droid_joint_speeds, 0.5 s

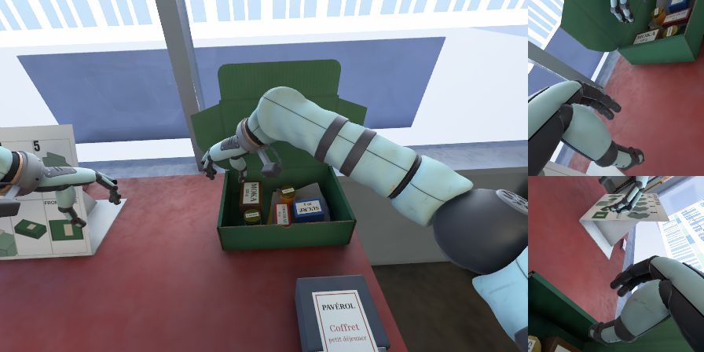R joints 101 19 -55 62 107 -69 -14, 597 158 967, 24 13 -96, 1 99 13, 50, tips 12 8 105, 18 70 105, 3 70 105. L joints 92 115 -76 121 117 -55 23, 475 372 967, 0 0 -100, -94 35 0, 53, tips 13 -7 104, 18 -72 105, 3 -72 105. Torso joints 154. Base. Head 8 24. Camera 216 15 1277, 78 13 -62, 13 -99 -3

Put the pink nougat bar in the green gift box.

[0.04, -0.07, -0.02, -0.12, 0.04, 0.00, 0.21, 0.45, 0.000, 0.004, 0.000, 0.000, -0.005, 0.000, 0.000, -0.004, 0.000, 0.03, 0.02, 0.04, 0.00, 0.06, -0.06, 0.01, 0.35, 0.000, 0.000, 0.000, 0.000, 0.000, 0.000, 0.000, 0.000, 0.000, 0.000, 0.000, 0.000, 0.000, 0.00, 0.00]
